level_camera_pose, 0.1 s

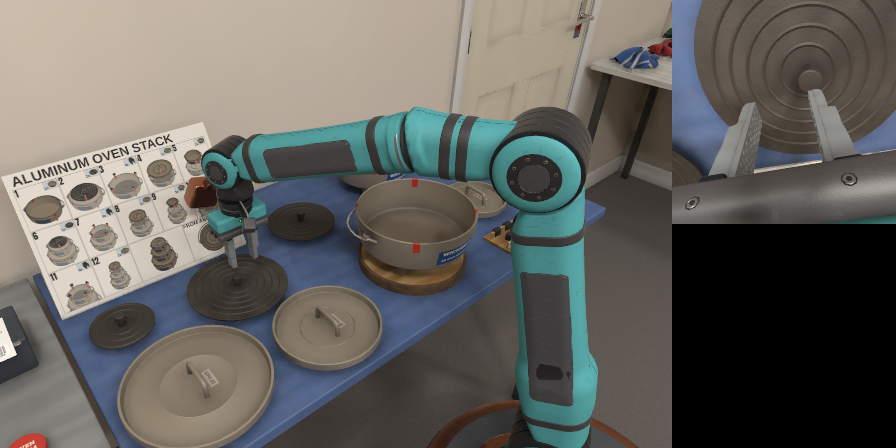R -203 691 886, 0 100 0, -78 0 -63, 40. Camera 762, -1 57 82, 100 1 0
R449673471500600500422500437040

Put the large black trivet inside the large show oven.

hold
